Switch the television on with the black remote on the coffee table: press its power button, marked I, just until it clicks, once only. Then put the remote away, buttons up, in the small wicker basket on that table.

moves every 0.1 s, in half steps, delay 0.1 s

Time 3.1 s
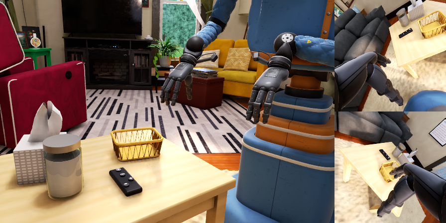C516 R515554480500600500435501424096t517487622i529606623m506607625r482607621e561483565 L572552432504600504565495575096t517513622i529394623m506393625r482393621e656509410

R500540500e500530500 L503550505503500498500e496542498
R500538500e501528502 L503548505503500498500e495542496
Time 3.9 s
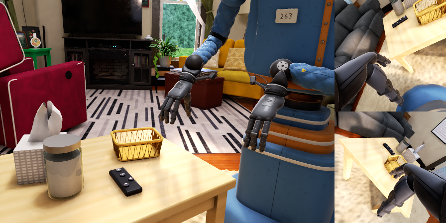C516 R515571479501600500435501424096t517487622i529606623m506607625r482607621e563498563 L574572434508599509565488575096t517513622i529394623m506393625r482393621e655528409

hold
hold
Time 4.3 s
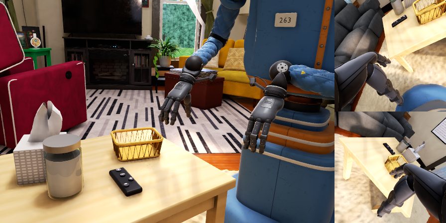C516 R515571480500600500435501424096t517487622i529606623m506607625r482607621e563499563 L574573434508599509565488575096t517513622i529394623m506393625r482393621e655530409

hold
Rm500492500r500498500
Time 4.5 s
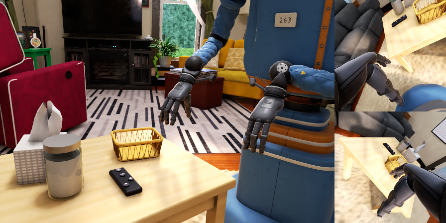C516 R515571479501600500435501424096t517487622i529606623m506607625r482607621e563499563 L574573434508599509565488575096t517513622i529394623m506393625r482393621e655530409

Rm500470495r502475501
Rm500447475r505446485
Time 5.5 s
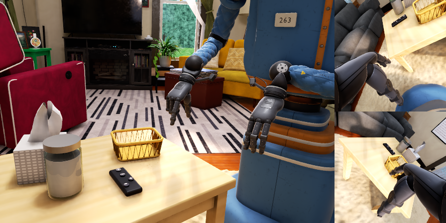C516 R514571478501600500435501424070t517488622i529605624m506544575r487540567e563500563 L574573434508599509565488575096t517513622i529394623m506393625r482393621e655530409

R470472438501508502500i500494502m500500499r500500499
R462470424501510502500t500507502i499488503m500500497r500500498
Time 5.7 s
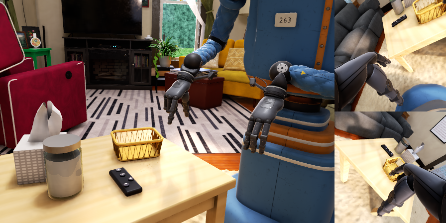C516 R511568473500600500433501426067t517489623i529603625m506544575r487540567e561503560 L574573434508599509565488575096t517513622i529394623m506393625r482393621e655530409

R458472414498510501500t500503501i500498500m500499500r500501500
R456480411498510501500t500506502i500495501m500499500r500501500
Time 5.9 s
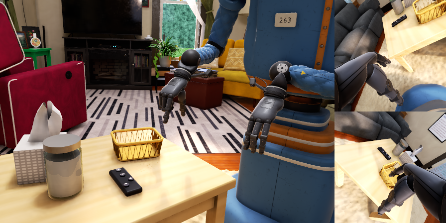C516 R507564464500600501430500429061t517492624i528596627m506544573r487540566e558510553 L574573434508599509565488575096t517513622i529394623m506393625r482393621e655530409

R455486409500512500500t500515503i499487501m500500498r500500498
R454492408500512500500t500503500i500499499m500501501r500499500
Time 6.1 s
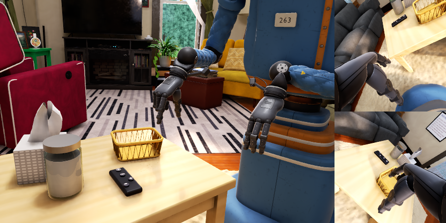C516 R501562454500600500427500432057t517495624i528595626m506543574r487541566e553516544 L574573434508599509565488575096t517513622i529394623m506393625r482393621e655530409

R454496408500510500500t500500499
R454498408498510501500i501506498m500500502r500500502
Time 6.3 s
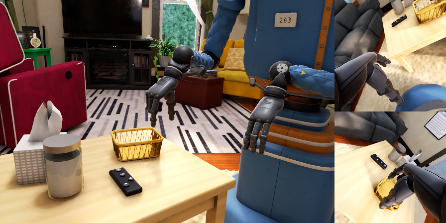C516 R496562443500600501424501435049t517501625i527590626m506544574r487540565e549522532 L574573434508599509565488575096t517513622i529394623m506393625r482393621e655530409

R454500408498512501500t500499499i500500499
R456502408500512500500t500502500i500496500
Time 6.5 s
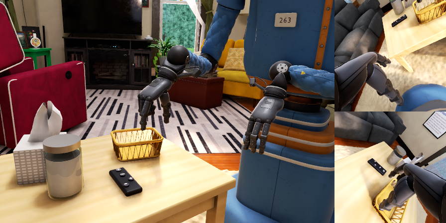C516 R491561433500600500421500439054t517498624i528594625m506544575r487540567e545525521 L574573434508599509565488575096t517513622i529394623m506393625r482393621e655530409

R456510408498510501500t500503500
R456522411500510503500t500503500i500495500
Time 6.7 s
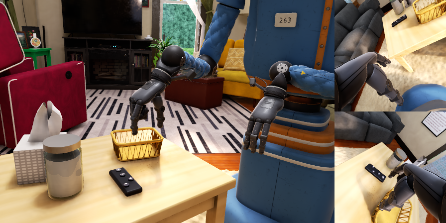C516 R485562423501600500418501442051t517499624i528591625m506544575r487540567e541527509 L574573434508599509565488575096t517513622i529394623m506393625r482393621e655530409

R461538418500510503500e470488411
R465552427498510501500t500502500i500496500e460480428
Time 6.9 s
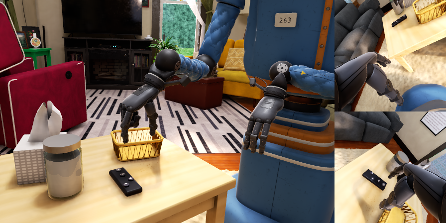C516 R480565413500600501416500445048t517502624i527589625m506544575r487540567e538526498 L574573434508599509565488575096t517513622i529394623m506393625r482393621e655530409

R471564442498510501500t500503500e462478444
R480566458498510501500e469480456
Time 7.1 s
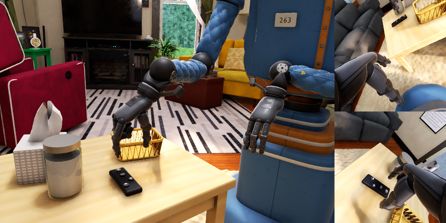C516 R476571405500600501414500449046t517503624i527587625m506544575r487540567e534524490 L574573434508599509565488575096t517513622i529394623m506393625r482393621e655530409

R489558474e479484468
R492544486t500502500e483486480
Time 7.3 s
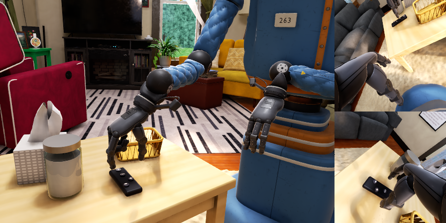C516 R475578401500600501412500452044t517504624i527586625m506544575r487540567e531522484 L574573434508599509565488575096t517513622i529394623m506393625r482393621e655530409

R497526492e484490492
R498514497t500502500e486494498
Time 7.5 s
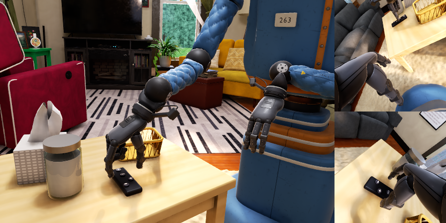C516 R474582400500600500412500452043t517505624i527586625m506544575r487540567e529521481 L574573434508599509565488575096t517513622i529394623m506393625r482393621e655530409

Rt500504500i500494500m500500499r500500499e491496501
Rt500511500i499486499m500500497r500500497
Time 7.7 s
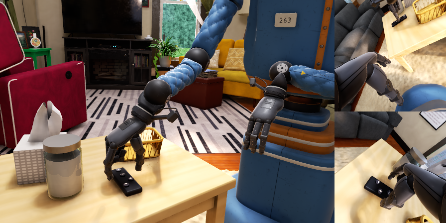C516 R474583400500600500412500452042t517506624i527586625m506544575r487540567e528520481 L574573434508599509565488575096t517513622i529394623m506393625r482393621e655530409

Rt499498500i500501500m500500501r500499500
Rt500497499m500500501r500500501
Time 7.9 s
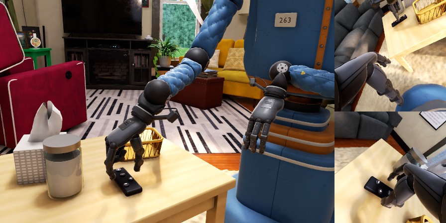C516 R474583400500600500412500452032t517512624i526577625m506544573r487540565e528520481 L574573434508599509565488575096t517513622i529394623m506393625r482393621e655530409

hold
Rt500497500i500501500
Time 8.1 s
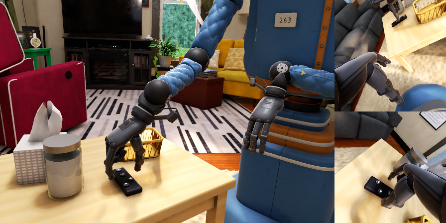C516 R474583400500600500412500452039t517508624i527584625m506544575r487540566e528520481 L574573434508599509565488575096t517513622i529394623m506393625r482393621e655530409

R500510503t500501500
R500526503t500506500i500495500m500500499r500500499
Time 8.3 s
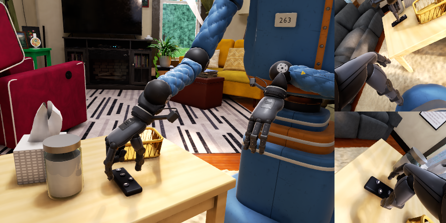C516 R473583400500600500413500452041t517506624i527585625m506544575r487540567e528520481 L574573434508599509565488575096t517513622i529394623m506393625r482393621e655530409

R498530501t500502500i500498500m500500501r500499500
R500526500t500502500i500497500m500500501r500499500
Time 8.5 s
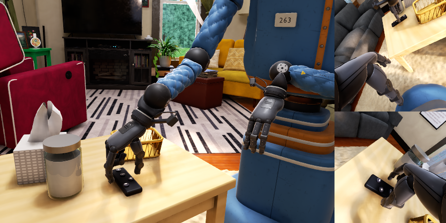C516 R473586400500600500412500452036t517510624i527582625m506544574r487540566e528520481 L574573434508599509565488575096t517513622i529394623m506393625r482393621e655530409

R502516499i500501500r500500501
Rr500501500
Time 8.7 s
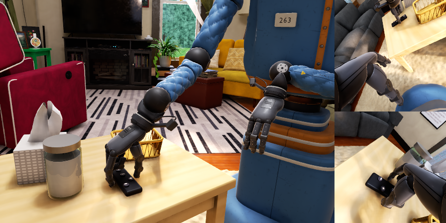C516 R473589400500600500412500452036t517510624i527581625m506544575r487540567e528520480 L574573434508599509565488575096t517513622i529394623m506393625r482393621e655530409

R500502500
Rt500502500i500496500
Rt500507500i499490500
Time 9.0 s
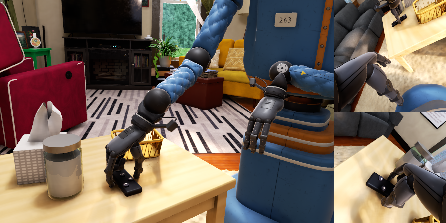C516 R473589400500600500413500452036t517510624i527582625m506544575r487540567e529520479 L574573434508599509565488575096t517513622i529394623m506393625r482393621e655530409

Rt500511500i499488500
Rt500510500i500495500
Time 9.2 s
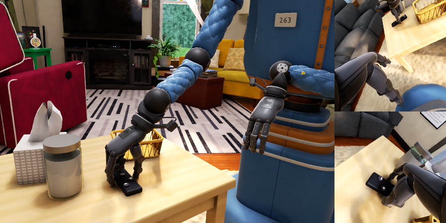C516 R473589400500600500412500452029t517514624i526576625m506544575r487540567e529520479 L574573434508599509565488575096t517513622i529394623m506393625r482393621e655530409

Rt500499500i500497499m500500499
Rt501504499i500491498m500500498r500500499
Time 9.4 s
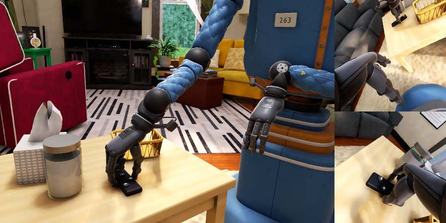C516 R473589400500600500412500452026t517517624i526575626m506544575r487540567e528520479 L574573434508599509565488575096t517513622i529394623m506393625r482393621e655530409

Rt501510498i499485496m500500497r500500497
Rt502515498i499484497m500500497
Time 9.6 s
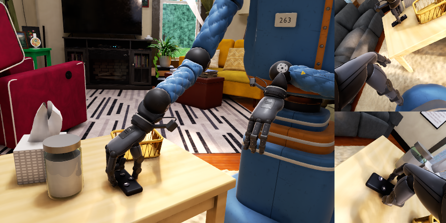C516 R473589400500600500412500452026t517515624i526573625m506544574r487541566e528520479 L574573434508599509565488575096t517513622i529394623m506393625r482393621e655530409

R499500498m500500497r500500497
R498490497t502517498i499485497m500500497r500500497
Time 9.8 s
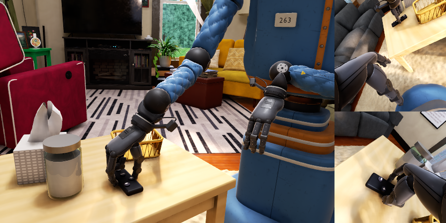C516 R473589400500600500412500452026t516515623i526572625m506544572r487541564e528520479 L574573434508599509565488575096t517513622i529394623m506393625r482393621e655530409

R495480496500498500500m500500497r500500497
R488480494500488500500m500500497r500500497
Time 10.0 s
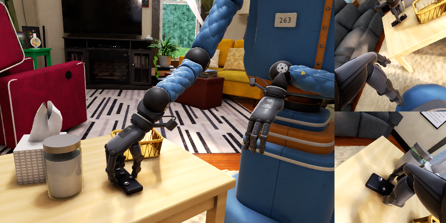C516 R473587400500600500413500451025t516516624i526572625m506544570r487541562e528520479 L574573434508599509565488575096t517513622i529394623m506393625r482393621e655530409

R483490490500478500500
R482504488500476500500m500500497r500501497
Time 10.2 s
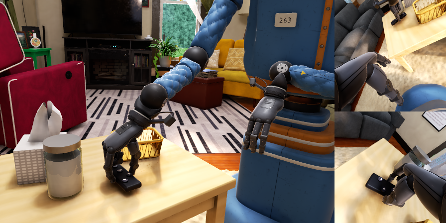C516 R471585399500600500416500446025t515516624i526572625m506544568r487541560e527519480 L574573434508599509565488575096t517513622i529394623m506393625r482393621e655530409

R483514490500482500500
R491518494498490501500t504516497m500500497r500501498
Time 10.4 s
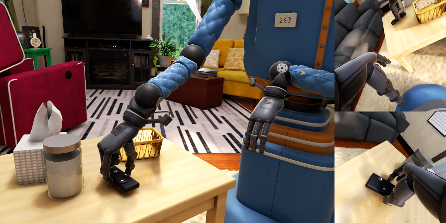C516 R469586398500600500421500439025t515516624i526572625m506544567r487541558e524517479 L574573434508599509565488575096t517513622i529394623m506393625r482393621e655530409

R498518497t502511499i499489498
Rt501503500i500497500m500500501r500500501
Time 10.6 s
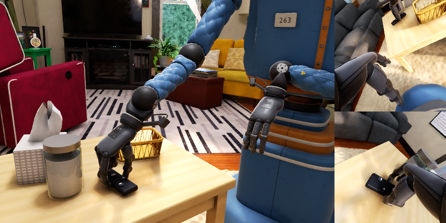C516 R468588398500600500422500437025t516516624i526572625m506544565r487542557e523516478 L574573434508599509565488575096t517513622i529394623m506393625r482393621e655530409

Rt500499500i500501500
Rt500499500i500501500
Rt500498500i500502500
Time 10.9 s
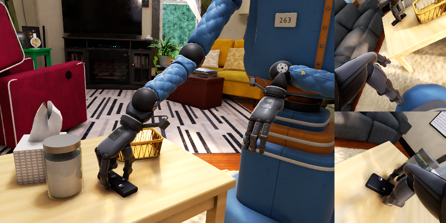C516 R468589397500600500422499437028t516514624i526574625m506544566r487542558e523516477 L574573434508599509565488575096t517513622i529394623m506393625r482393621e655530409

Rt500498500i500502500
Rt501494500i501507500m500500502r500499502
Rt501496500i501508500m500500505r500499505
Rt501498500i501508500m500500506r500499505
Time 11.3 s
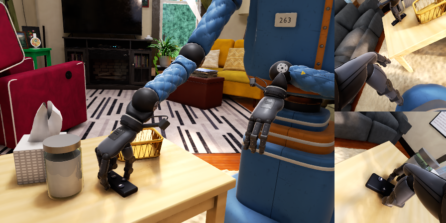C516 R468589397500600500422499437031t516512624i526576625m506544567r487541559e523516477 L574573434508599509565488575096t517513622i529394623m506393625r482393621e655530409

Rt500501500i500505499m500500505r500500505
R500498500i500504499m500500503
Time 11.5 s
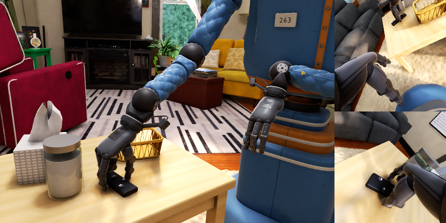C516 R468589397500600500422499437036t516510624i527582625m506544571r487540563e523516477 L574573434508599509565488575096t517513622i529394623m506393625r482393621e655530409

R501484502502500499500t500501500i500500499m500500502r500500502
R500468507503500498500t501499500i500499501
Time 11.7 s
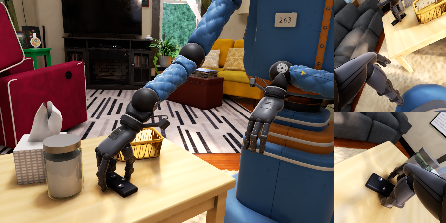C516 R468589398500600500422500437037t516510624i527584625m506544573r487541565e523516477 L574573434508599509565488575096t517513622i529394623m506393625r482393621e655530409

R497458524505500494500i500499501m500500501r500500501
R495458541509500489500t500497500i500501501
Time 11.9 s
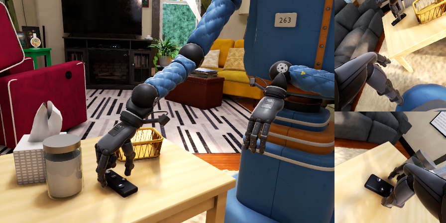C516 R468585398500600501422501437037t516510624i527584624m506544574r487540566e522516480 L574573434508599509565488575096t517513622i529394623m506393625r482393621e655530409

R495462548512500486500t500498500i500501500
R496470550511500487500t500498500i500501500
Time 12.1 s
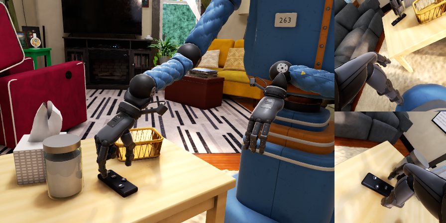C516 R468580403505600504422506437038t517509624i527584625m506544575r487541566e520516484 L574573434508599509565488575096t517513622i529394623m506393625r482393621e655530409

R496476542507500490500
R496484532507500493500
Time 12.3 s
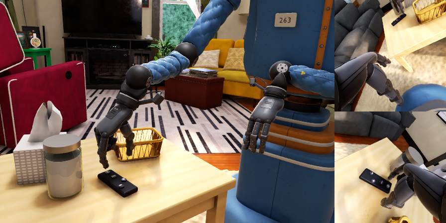C516 R468577409509599508423512438039t517508624i527585625m506544575r487541566e518516488 L574573434508599509565488575096t517513622i529394623m506393625r482393621e655530409

R499496516
R501504504
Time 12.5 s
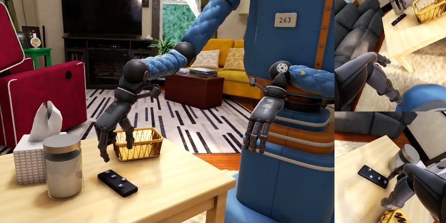C516 R467574412512599511423516438040t517508624i527585625m506544575r487541567e517515491 L574573434508599509565488575096t517513622i529394623m506393625r482393621e655530409

hold
hold
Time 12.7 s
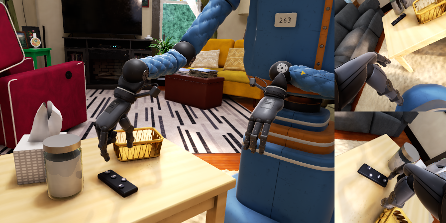C516 R467575413513599511423517438040t517508624i527585625m506544575r487541567e517515491 L574573434508599509565488575096t517513622i529394623m506393625r482393621e655530409

R502504499
R499516498500496500500
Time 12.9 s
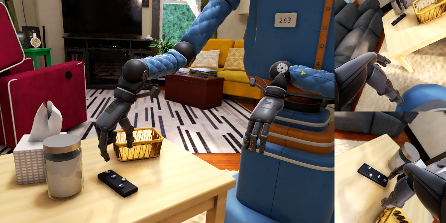C516 R467575413513599511423517438040t517508624i527585625m506544575r487541567e517515491 L574573434508599509565488575096t517513622i529394623m506393625r482393621e655530409

R496530498500492500500
R497534500
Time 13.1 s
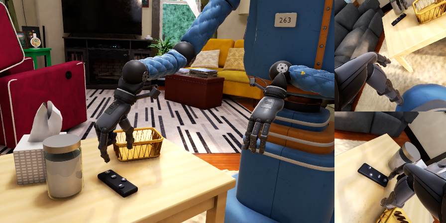C516 R467576413513599512424517437040t517508624i527585625m506544575r487541567e517515491 L574573434508599509565488575096t517513622i529394623m506393625r482393621e655530409

R500532500498496501500
R502524499
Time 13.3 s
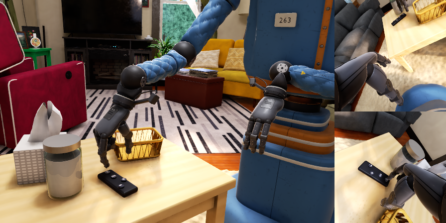C516 R467580413513598512426517435040t517508624i527585625m506544575r487541567e517515489 L574573434508599509565488575096t517513622i529394623m506393625r482393621e655530409

R500518500500500500500
R500512500
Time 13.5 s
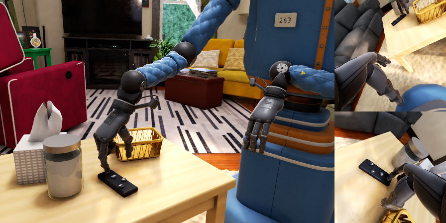C516 R467583413512599511426517434040t517508624i527585625m506544575r487541567e518515489 L574573434508599509565488575096t517513622i529394623m506393625r482393621e655530409

Ri500502500
hold
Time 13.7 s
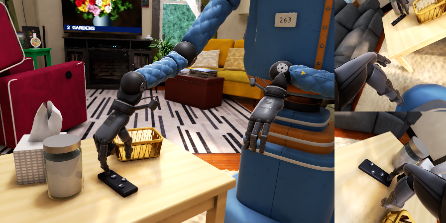C516 R466583413512599511426516434039t517507624i527583625m506544575r487541567e518515488 L574573434508599509565488575096t517513622i529394623m506393625r482393621e655530409

Ri500504500
R503504500
R504492492500500500500
R505480479496500505500i501505500
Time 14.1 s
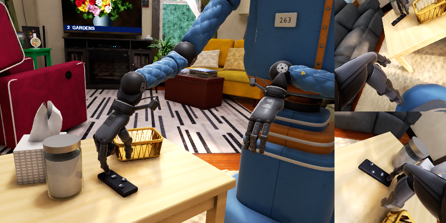C516 R466583413512599511426516434039t517507624i527583625m506544575r487541567e518515488 L574573434508599509565488575096t517513622i529394623m506393625r482393621e655530409

R509488457491500511500
R511500440486500515500i500499500
